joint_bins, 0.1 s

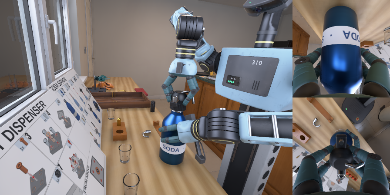R joints 133 9 -122 90 -45 72 115, 441 -5 1101, 0 1 -100, -59 80 0, 34, tips 20 -25 129, 19 26 130, -19 26 131, -19 -26 131. L joints 84 46 -104 102 -43 37 19, 441 0 970, -7 -82 -56, 100 -8 0, 84, tips 19 49 131, 19 -51 132, -19 -51 132, -19 51 132. Torso joints 727. Base. Camera 758 378 1253, -43 -85 -31, -90 43 7

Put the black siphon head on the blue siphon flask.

128 128 128 128 128 129 128 91 128 126 128 128 130 128 128 130 128 128 126 128 128 128 128 128 128 128 128 158 128 128 128 128 128 128 128 128 128 128 128 128 128 128 128 128
